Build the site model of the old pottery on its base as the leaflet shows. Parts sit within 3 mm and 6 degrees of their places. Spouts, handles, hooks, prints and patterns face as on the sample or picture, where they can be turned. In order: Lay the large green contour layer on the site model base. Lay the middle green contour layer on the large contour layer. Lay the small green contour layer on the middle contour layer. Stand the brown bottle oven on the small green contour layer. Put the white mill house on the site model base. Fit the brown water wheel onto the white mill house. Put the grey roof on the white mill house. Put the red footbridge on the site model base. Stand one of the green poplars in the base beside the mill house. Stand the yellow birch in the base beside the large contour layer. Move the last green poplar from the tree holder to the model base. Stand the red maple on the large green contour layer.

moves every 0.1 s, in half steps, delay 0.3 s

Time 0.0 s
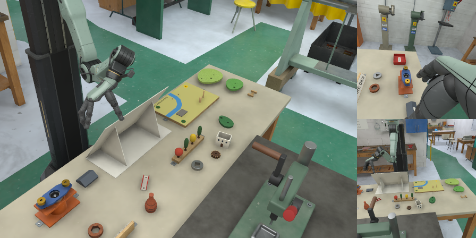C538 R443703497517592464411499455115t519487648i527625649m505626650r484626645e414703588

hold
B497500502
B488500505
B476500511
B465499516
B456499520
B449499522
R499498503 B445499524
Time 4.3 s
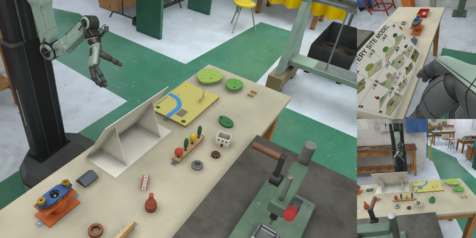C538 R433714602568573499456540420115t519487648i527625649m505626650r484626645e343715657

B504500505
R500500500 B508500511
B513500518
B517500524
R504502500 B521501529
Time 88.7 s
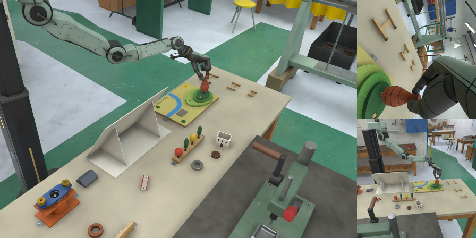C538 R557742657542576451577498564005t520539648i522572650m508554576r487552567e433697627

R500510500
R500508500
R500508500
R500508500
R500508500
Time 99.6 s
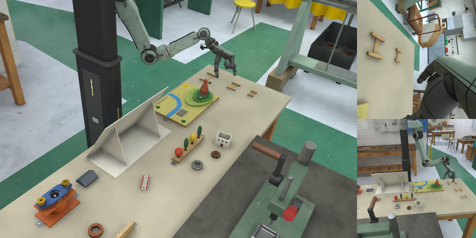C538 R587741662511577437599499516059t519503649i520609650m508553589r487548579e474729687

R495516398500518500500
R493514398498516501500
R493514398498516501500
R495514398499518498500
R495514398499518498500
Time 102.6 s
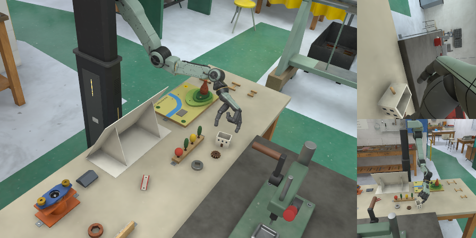C538 R580759565476577441593500462059t519503649i520609650m508553589r487548579e491712652

R495532489
R495522493
R498510496
hold
hold
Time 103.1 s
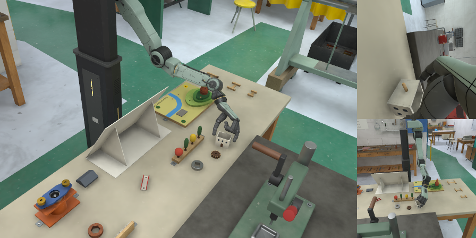C538 R579769561475576440593500462059t519503649i520609650m508553589r487548579e492711649

hold
R499500503t500504500i500496500
Rt500507500i500492500
Rt500510500i500490500
Rt500511500i500489500
Rt500511500i500490500
Rt500499500i500499500
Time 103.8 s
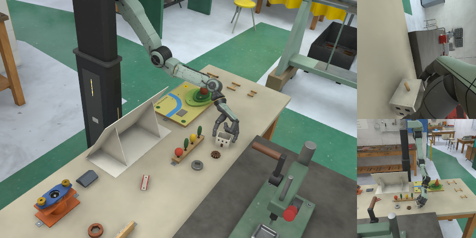C538 R579770561476576440593500462051t519508649i520604650m508553589r487548579e492711649

Rt501506500i501492500m500499498r500500499
Rt501514499i502484499m500499496r500500496
Rt501521498i502480498
Rm500500496r500500496
Rt501523497i502479497m500500496r500500497
Rm500500496r500500497
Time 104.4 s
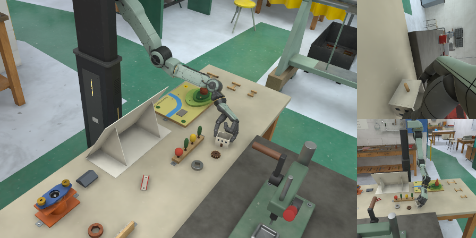C538 R579770561476576440593500462042t520513649i520597650m508552587r487548577e492711649

Rm500500496r500501497
hold
Rt501522497m500500496r500501497
R500492500
R500478500m500501497r500501497
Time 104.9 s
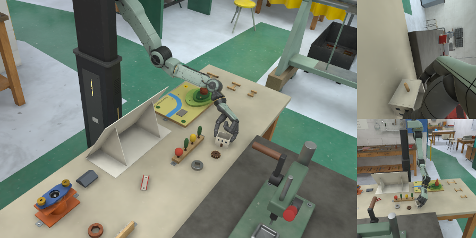C538 R579770561476576440593500462041t519514649i520597650m508552580r487549572e492711649

R496466502500498500500
R489458509500494500500
R478464520500488500500m500501499r499502499
R466478532500480500500
R453490542500472500500
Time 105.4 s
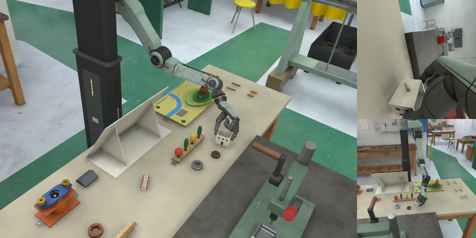C538 R578764561477576440593500464042t519514649i520597650m508553576r487550568e489713651

R445494550501466502500
R442494552501464502500
R442494552500464500500
R442496552500464500500
R443496553501462502500
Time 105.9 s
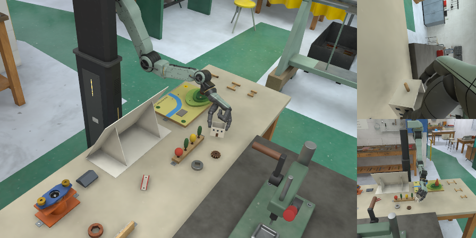C538 R568759572492576436599500488042t519514649i520597650m508554575r486552567e471726660

R444496553503462501500
R444496551502464499500
R443496549500464500500
R443494549501462502500
R444494551501462502500
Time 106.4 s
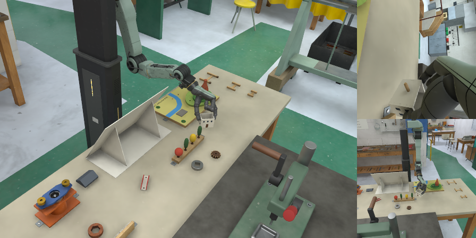C538 R553757587515576437597500523042t519514649i520597650m508554575r486552567e453734669

R444496551503464501500
R444496551503464501500
R443496549501462502500
R446496547501464502500
R450498546503466501500
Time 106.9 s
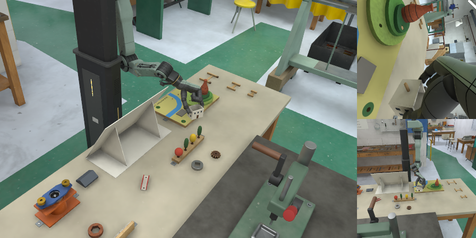C538 R539755601536576446583500556042t519514649i520597650m508554575r486552567e443736676

R456508539503470501500
R465524530503478501500
R478532519501486502500
R488532507501492502500
R496524502
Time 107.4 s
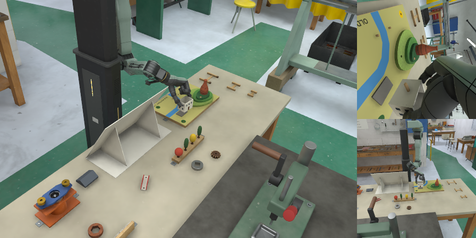C538 R526756614552576460562500579042t519514649i520597650m508554575r486552567e438737681

R500512500
hold
hold
R504504500
R508510499
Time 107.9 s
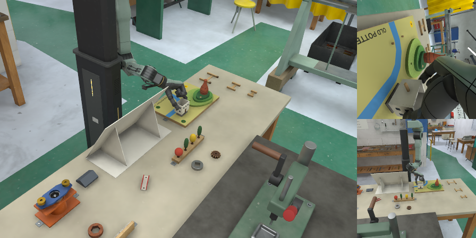C538 R524762616553576463558500582042t519514649i520597650m508554575r486552567e437737682

R506508498
hold
hold
hold
hold
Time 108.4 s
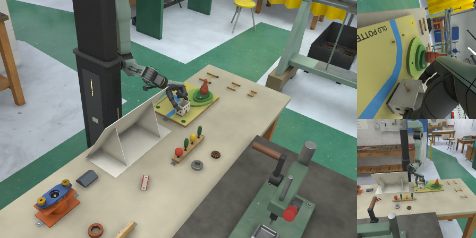C538 R525763616553576463558500582042t519514649i520597650m508554575r486552567e438737681

hold
R499504498
R499508498499502498500
R500510500
R500510500
R500508500
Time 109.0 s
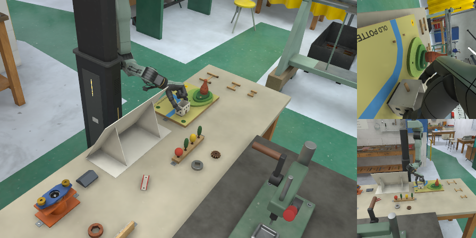C538 R525764615553576462558500581042t519514649i520597650m508554575r486552567e437737682

R500510500t503521498i502478497
hold
R501508497t506521498
hold
R500500500
